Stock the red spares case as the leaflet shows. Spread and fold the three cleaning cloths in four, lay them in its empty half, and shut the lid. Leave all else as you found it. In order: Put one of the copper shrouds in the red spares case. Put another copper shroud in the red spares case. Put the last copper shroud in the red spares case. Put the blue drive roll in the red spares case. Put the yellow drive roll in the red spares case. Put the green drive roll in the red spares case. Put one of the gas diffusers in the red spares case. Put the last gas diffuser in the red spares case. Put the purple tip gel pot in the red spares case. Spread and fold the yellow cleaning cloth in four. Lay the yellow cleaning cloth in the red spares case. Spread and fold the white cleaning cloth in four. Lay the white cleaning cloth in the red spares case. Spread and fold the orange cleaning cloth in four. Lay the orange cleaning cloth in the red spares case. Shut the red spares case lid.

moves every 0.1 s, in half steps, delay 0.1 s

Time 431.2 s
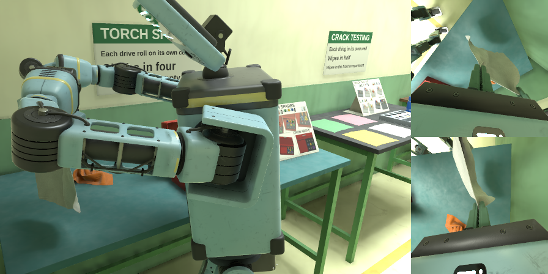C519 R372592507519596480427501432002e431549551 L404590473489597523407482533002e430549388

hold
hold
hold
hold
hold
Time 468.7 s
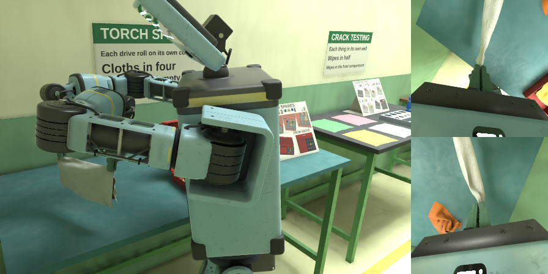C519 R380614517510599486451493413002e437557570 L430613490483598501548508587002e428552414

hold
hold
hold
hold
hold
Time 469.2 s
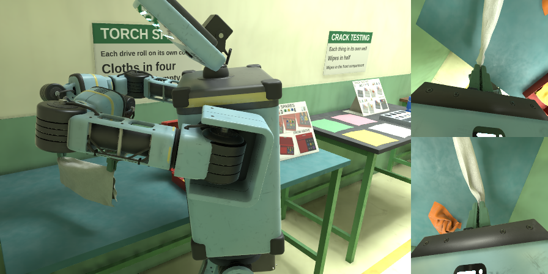C519 R380614517510599486451493413002e437557570 L430613490483598501548508587002e428552414

hold
hold
hold
hold
hold
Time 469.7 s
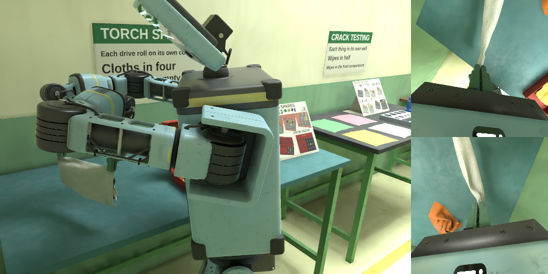C519 R380614517510599486452493413002e437557570 L430613490483598501548508587002e428552414

hold
R513518522503502497500 L512518519505502497500
R525534543507502496500 L522534536507504496500
R531542553507502496500 L528542546508504494500
R531540553507504496500 L528540548508504494500
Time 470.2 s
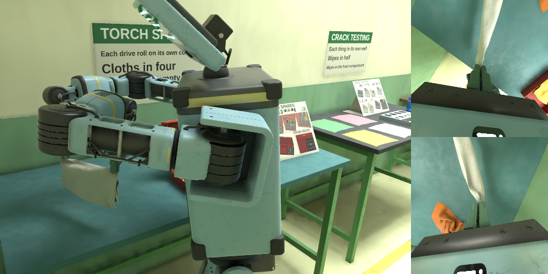C519 R383618522512599489451496413002e438558573 L433617493485599504549504587002e428555416

R531540551507504496500 L526542545508504494500
R530540548508504494500 L525540543509504496500
R529540550510504494500 L527540543509504496500
R528540546509502496500 L525540541508502494500
R516536527505502497500 L515536522505502495500
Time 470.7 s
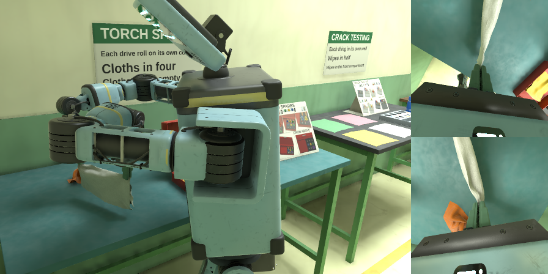C519 R391629535516599496448505415002e444562582 L440628506490599511553496585002e429564425

R503534505505502497500 L501534502
R494532492 L496532491504500499500
R493532488504500499500 L492532490505500497500
R488530481505500497500 L488530481505500497500
R482526471505500497500 L482526471505500497500
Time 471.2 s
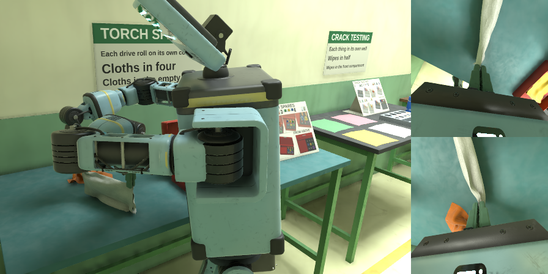C519 R392638538518598500447510416002e443566582 L441637507493599515553490584002e429570425

R478518462505500497500e470504452 L476518461505500497500
R475510457 L473512457e493500451
R473506457502500499500 L471508456502500499500
R473510457502500499500 L473508459502500499500
R472522454502500499500 L473520457503500497500
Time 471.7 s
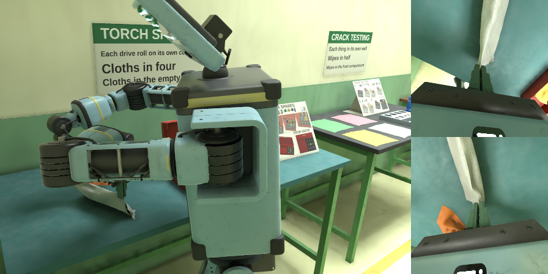C519 R386643528521598503447514416002e436568569 L435642497495598519553486584002e427572412

R470530454502500499500 L470532454
R470536454504500499500 L468538451502500499500
R472536454 L472536454502500499500
R478532464 L478532464
R484528473 L484530473
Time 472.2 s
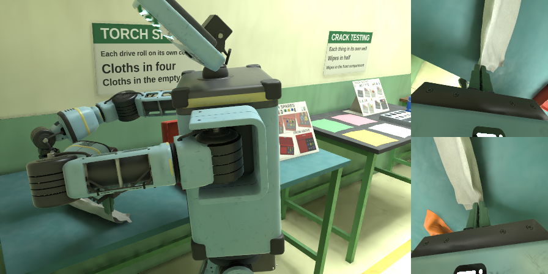C519 R379651515523597506448517417002e430575549 L427650485497598522552483584002e428577399

R487528478 L487528478
R488528481 L487528478
R490526483 L488526483
R491524487 L493524488
R494524490 L494522490
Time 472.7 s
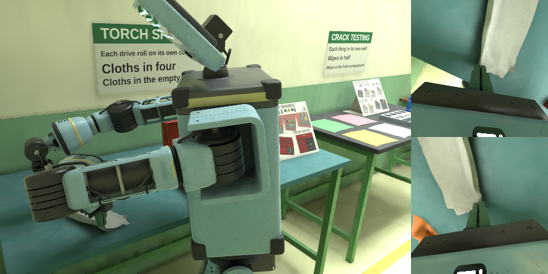C519 R375658509522597506448517417002e430581536 L423657479497598522552483583002e430581394

R496522493 L496522491
R498514493 L498514493
R499504498 L499504498
hold
hold
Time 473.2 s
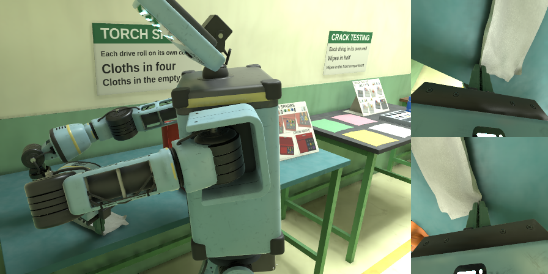C519 R374662507522597506448517417002e431584528 L422661477497598522552483583002e430583393

R500500500500500498500
hold
hold
L501500502
hold
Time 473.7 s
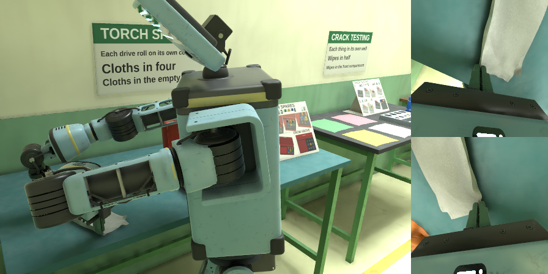C519 R374662507523597506448517417002e431585526 L422661477497598522552483584002e430583393

hold
hold
R500500500500500500521 L500500500500500500522
R499500498 L499500498
L499498498
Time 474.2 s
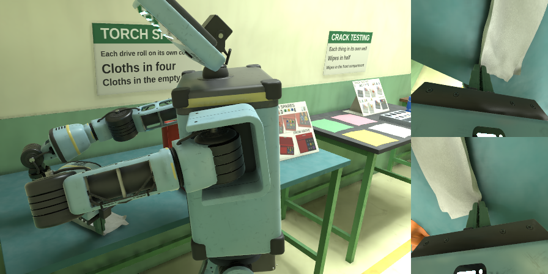C519 R374662508523597506448517417005e431585526 L422661478497598522552483584009e430583393

R499498498 L499496498
R499492498 L497490497e499488498
R499484496 L497484495e498484493
R497476495 L496476493e498482491
R499470498 L498472493e498482491
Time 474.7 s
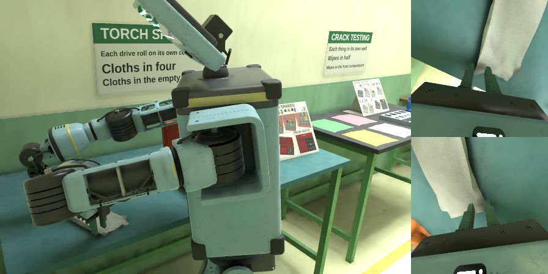C519 R373660507523597506448517417023e431584526 L422659477497598522552483584024e430581392

R500454500497500503500 L498456500498500501500
R504446507495500505500 L501446502495500503500
R504462507495500503500 L503462505495500503500
R503488503
hold
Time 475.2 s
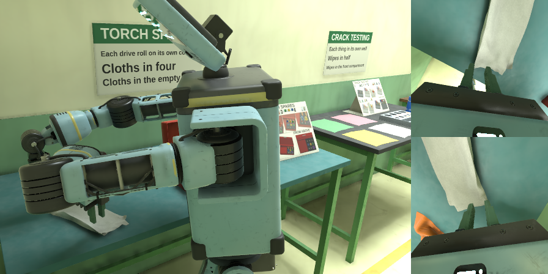C519 R374650508520598504447514416023e429576538 L422649477495598519553486584024e429574392

hold
hold
hold
hold
R500502502
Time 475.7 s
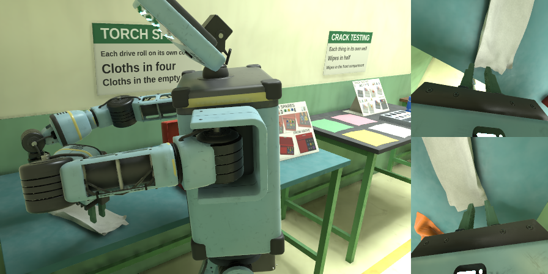C519 R374650507521598503447514416023e429576538 L422649476496598519553486584024e429574392

hold
hold
hold
R517496525496500501494 L516496528496500501494
R532492549493500504500 L534494557493500502500
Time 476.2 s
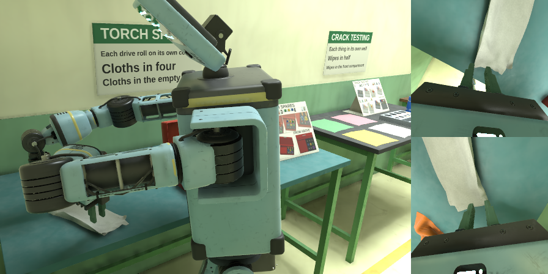C519 R374650508521598503447514416023e429576539 L422649476496598519553486584024e429574392

R540490565490500506494 L540492575491500504494
R543494562491500504500 L540496573491500504500
R540506555493500504496 L538508565493500504496
R537518552493500504500 L535522560493500504500e507508584
R536528556493500504500 L535530560493500504500
